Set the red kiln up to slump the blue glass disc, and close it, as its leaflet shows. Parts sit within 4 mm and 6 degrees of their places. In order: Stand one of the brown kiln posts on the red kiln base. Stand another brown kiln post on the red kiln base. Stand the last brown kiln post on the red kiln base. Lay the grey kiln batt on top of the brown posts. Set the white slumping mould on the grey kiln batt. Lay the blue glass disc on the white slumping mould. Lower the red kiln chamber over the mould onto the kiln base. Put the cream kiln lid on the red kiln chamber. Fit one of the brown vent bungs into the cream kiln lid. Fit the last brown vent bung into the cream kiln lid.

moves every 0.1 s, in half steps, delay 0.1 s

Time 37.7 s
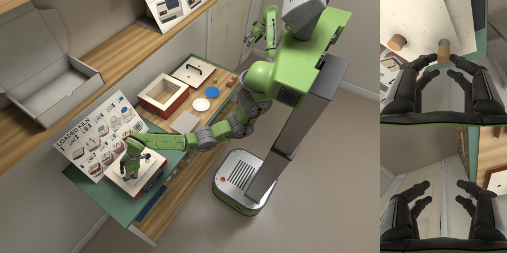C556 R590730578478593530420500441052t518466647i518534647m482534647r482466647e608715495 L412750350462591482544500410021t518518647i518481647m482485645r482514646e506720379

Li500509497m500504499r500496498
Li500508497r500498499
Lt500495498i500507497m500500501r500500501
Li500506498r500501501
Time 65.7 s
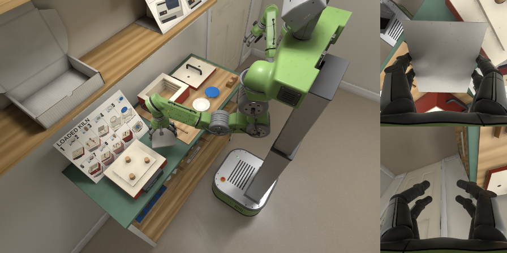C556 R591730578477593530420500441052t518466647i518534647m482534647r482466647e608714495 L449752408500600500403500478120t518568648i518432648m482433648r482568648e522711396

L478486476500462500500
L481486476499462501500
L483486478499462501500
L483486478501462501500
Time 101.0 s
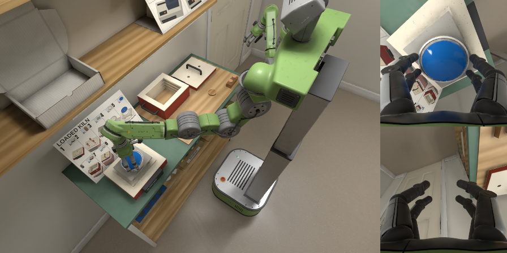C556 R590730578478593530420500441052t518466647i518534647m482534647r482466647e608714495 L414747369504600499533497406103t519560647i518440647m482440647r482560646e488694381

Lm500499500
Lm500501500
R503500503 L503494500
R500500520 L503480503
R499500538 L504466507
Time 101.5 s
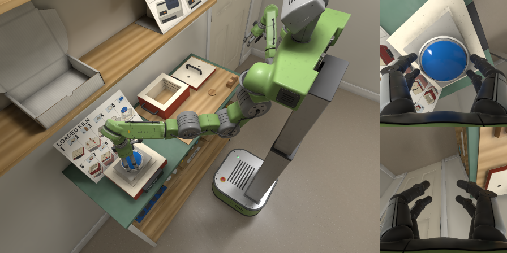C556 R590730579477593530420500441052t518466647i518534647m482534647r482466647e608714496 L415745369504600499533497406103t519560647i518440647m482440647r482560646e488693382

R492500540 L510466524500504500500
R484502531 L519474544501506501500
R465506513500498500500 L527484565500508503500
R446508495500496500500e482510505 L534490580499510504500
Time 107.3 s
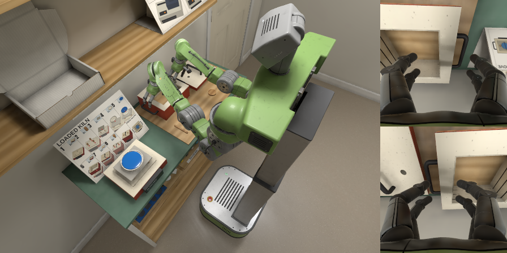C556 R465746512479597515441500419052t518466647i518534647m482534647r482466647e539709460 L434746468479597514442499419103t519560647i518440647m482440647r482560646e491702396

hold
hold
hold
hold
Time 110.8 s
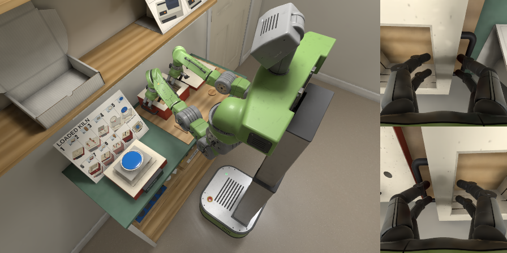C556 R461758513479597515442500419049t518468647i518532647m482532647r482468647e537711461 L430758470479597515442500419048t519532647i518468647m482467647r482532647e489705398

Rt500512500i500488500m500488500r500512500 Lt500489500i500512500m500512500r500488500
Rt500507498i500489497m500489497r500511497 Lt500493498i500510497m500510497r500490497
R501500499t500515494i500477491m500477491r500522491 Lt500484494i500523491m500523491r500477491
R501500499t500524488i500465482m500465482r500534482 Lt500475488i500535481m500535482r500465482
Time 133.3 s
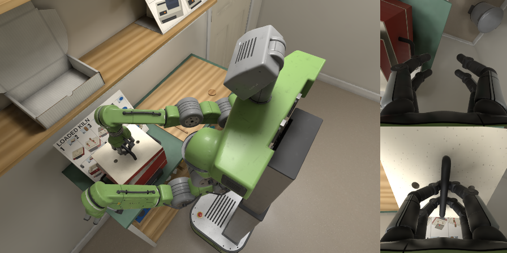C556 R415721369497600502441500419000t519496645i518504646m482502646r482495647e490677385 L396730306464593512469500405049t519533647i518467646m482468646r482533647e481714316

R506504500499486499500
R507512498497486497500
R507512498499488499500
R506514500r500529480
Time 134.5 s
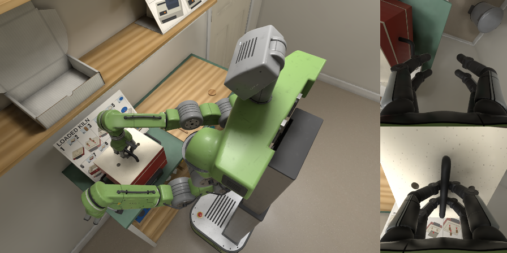C556 R415728369498600501450500413000t519494646i518505647m482504646r482494647e490682386 L396729306464593512469500405049t519533647i518467646m482468646r482533647e481714316

R504502501t500486500i500513500m500515501r500487500
Rt500483500i500517500m500517500r500484500
Rt500486500i500516500m500516500r500485500
Rt500492500
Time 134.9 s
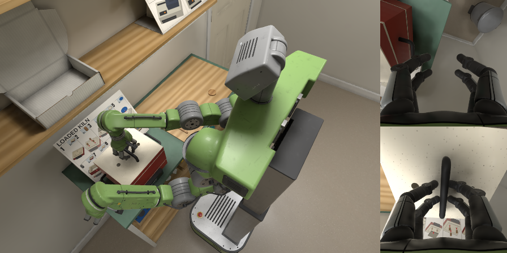C556 R415729369498600501450500413027t519477647i518520647m482520647r482480647e490682386 L396730306464593512469500405049t519533647i518467646m482468646r482533647e481714316

hold
Rm500502500
R503494500
R503476500
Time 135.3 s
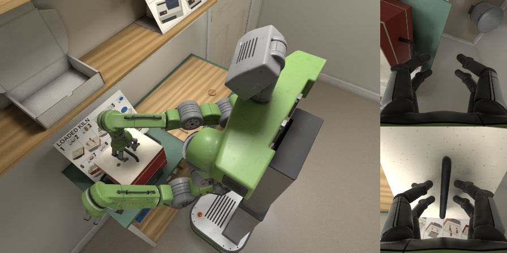C556 R415729369498600501450500413040t519472647i518528647m482528647r482472647e490682386 L396729306464593512469500405049t519533647i518467646m482468646r482533647e481714316

R504456501
R506446503499500501500
R507448510500502503500
R512458528497502509500
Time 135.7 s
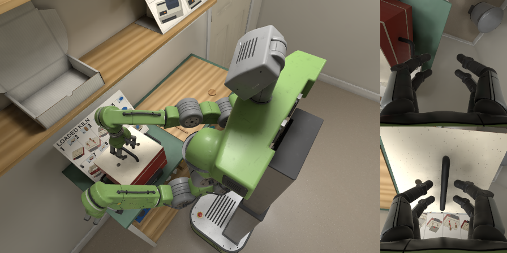C556 R415720369497600501450499413040t519472647i518528647m482528647r482472647e490675386 L396730306464593512469500405049t519533647i518467646m482468646r482533647e481714316

R519476549497504514500
R527494573499508516500
R534506591500512514500e543556542 Le497498500
R539516601503516511500
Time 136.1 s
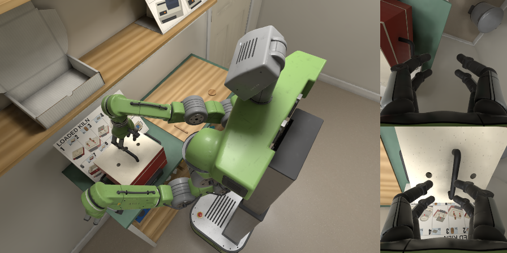C556 R419716383486599500446492416040t519472647i518528647m482528647r482472647e499683393 L396729306464593512469500405049t519533647i518467646m482468646r482533647e481714316

R544524604503518508500
R548528602504520507500
R553532601506522506500
R554532599506524506500
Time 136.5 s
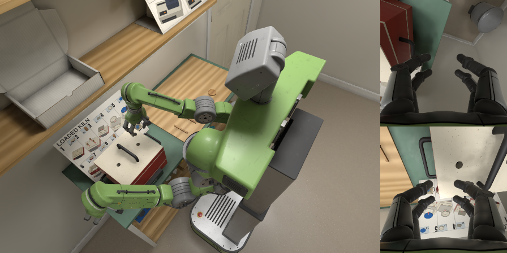C556 R427721402481598504437490423040t519472647i518528647m482528647r482472647e510694402 L396729306465593512469500405049t519533647i518467646m482468646r482533647e481714316

R557530599507526504500
R560530599507528501500
R560530597507528501500
R561532595507528501500
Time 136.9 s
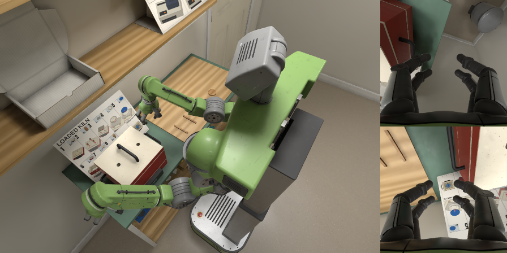C556 R438727422479597511424491436040t519472647i518528647m482528647r482472647e521702408 L396729306464593512469500405049t519533647i518467646m482468646r482533647e481714316

R562530594508530500500
R565528594508532497500
R568528591508532497500
R569526589508532497500
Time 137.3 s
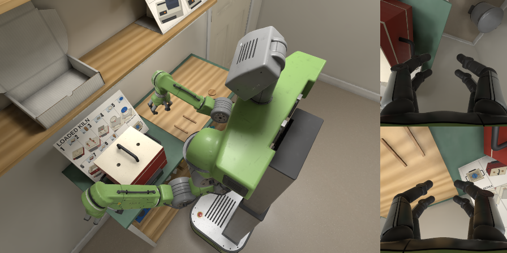C556 R450734442482596521412494453040t519472647i518528647m482528647r482472647e530707411 L396729306464593512469500405049t519533647i518467646m482468646r482533647e481714316

R569524589508532494500
R571524588508532494500
R572524586508532494500
R576522585510532496500
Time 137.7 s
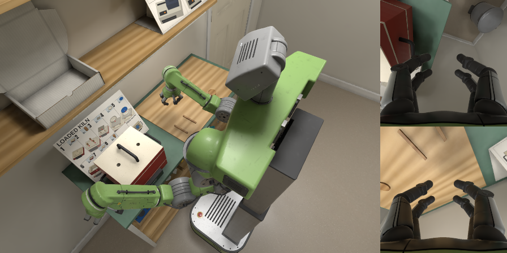C556 R465739461491595529403498474040t519472647i518528647m482528647r482472647e535711414 L396729306464593512469500405049t519533647i518467646m482468646r482533647e481714316

R578520583510532496500
R579520582508532497500
R581520581508532497500
R582518579510530498500
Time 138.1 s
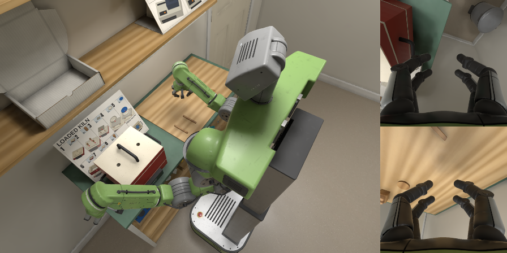C556 R481744479500594535400501497040t519472647i518528647m482528647r482472647e540714417 L396729306464593512469500405049t519533647i518467646m482468646r482533647e481714316

R582518576511530497500
R583518575511530497500
R586516575511528497500
R589516572511526497500
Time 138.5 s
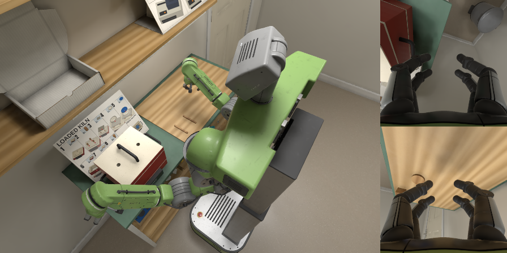C556 R498747495510591540402502519040t519472647i518528647m482528647r482472647e544717420 L396729307464593512469500405049t519533647i518467646m482468646r482533647e481714316

R590516571510526496500
R592516569508526497500
R593516565510524498500
R594516561511522497500
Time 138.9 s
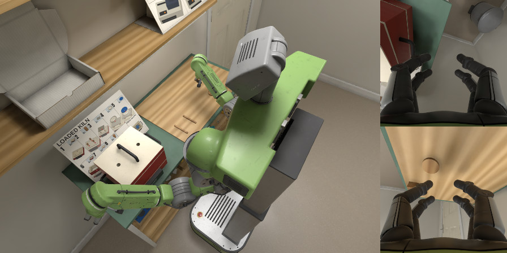C556 R517751510519589542407503537040t519472647i518528647m482528647r482472647e547719424 L396729307464593512469500405049t519533647i518467646m482468646r482533647e481714316

R597516558511522497500
R600516552511520497500
R600518546510516496500
R594520538508512497500
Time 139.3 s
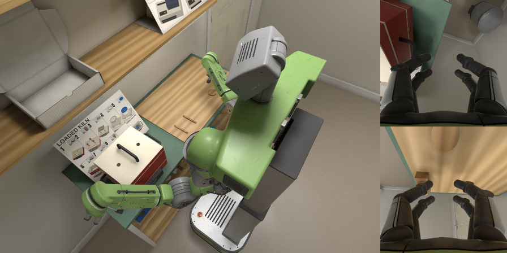C556 R537755522528585545414501551040t519472647i518528647m482528647r482472647e551722427 L396729307464593512469500405049t519533647i518467646m482468646r482533647e481714316

R585518527507510498500
R568516513507508498500
R550516503506506497500
R531514497
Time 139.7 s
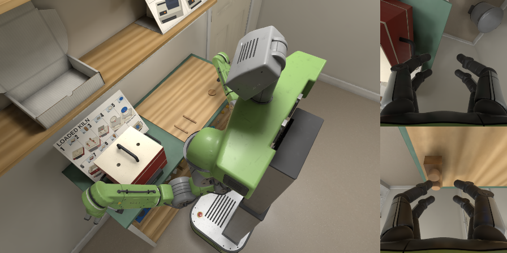C556 R554759527532583546418500557040t519472647i518528647m482528647r482472647e554724426 L397729307464593512469500405049t519533647i518467646m482468646r482533647e481714316

R520508497503500500500
hold
hold
R501500499
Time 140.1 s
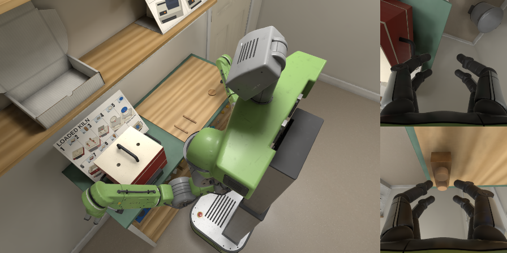C556 R557760527532582547418500557040t519472647i518528647m482528647r482472647e555725425 L396729307464593512469500405049t519533647i518467646m482468646r482533647e481714316

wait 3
R500502497
hold
R500502497
hold
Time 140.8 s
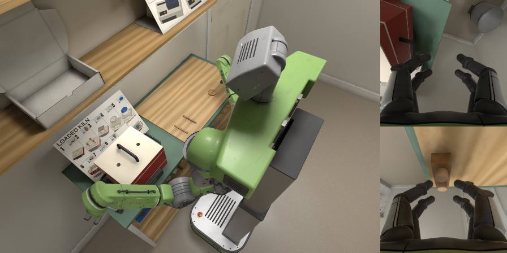C556 R557761527532582547418500557040t519472647i518528647m482528647r482472647e555725424 L396729307464593512469500405049t519533647i518467646m482468646r482533647e481714316

hold
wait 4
R501510499500502500500e500492500
R501522501
R501526501
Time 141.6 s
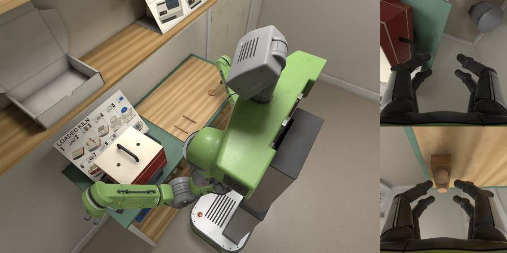C556 R557763527533582547418500558040t519472647i518528647m482528647r482472647e555724424 L396729307464593512469500405049t519533647i518467646m482468646r482533647e481713316

R501520499
R500508500501500499500
hold
hold
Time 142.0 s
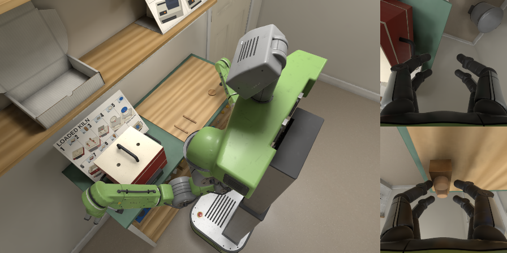C556 R557766527534582547418500558040t519472647i518528647m482528647r482472647e555725424 L396729307464593512469500405049t519533647i518467646m482468646r482533647e481713316

hold
Rt500505500i500494500m500495500r500505500
Ri500490500
Rt500505500i500495500m500495500r500505500
Rt500501500i500495500m500495500r500505500
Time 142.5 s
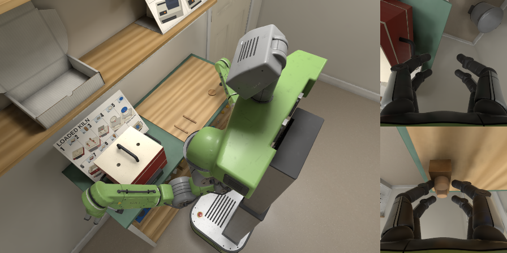C556 R557766527534582547418500558029t519476647i518521647m482523647r482477647e555725424 L396729307464593512469500405049t519533647i518467646m482468646r482533647e481713316

Ri500497500m500495500r500505500
Rt500504499i500496499m500496499r500504499
Rt500511497i500488496m500489496r500511496
Rt500518494i500479491m500480491r500520491
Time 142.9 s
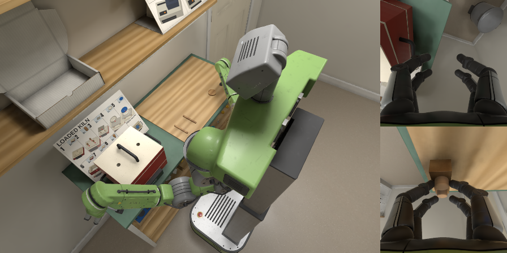C556 R557766527534582547418500558024t519477647i518517646m482517645r482484645e555725424 L396729307464593512469500405049t519533647i518467646m482468646r482533647e481713316

Rt500520492i500475488m500478489r500522489
Rt500518493i500478490m500487494r500513494
R501488499t500518493i500479491m500492497r500508497
R501466499t500517494i500481492m500494498r500506498
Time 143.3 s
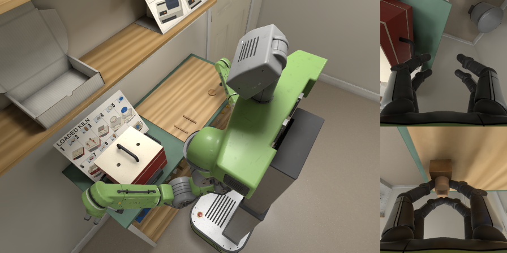C556 R557765527534582547418500558021t519479646i518516645m482506641r482494641e555725424 L396729307464593512469500405049t519533647i518467646m482468646r482533647e481713316

R500448500t500516495i500482493m500495499r500505499
R497440497t500514495i500484494m500497499r500503499
R484444493497498500500t500512496i500485495m500498500r500502500
R467454488493494502500t500510497i500487496m500500501r500500501
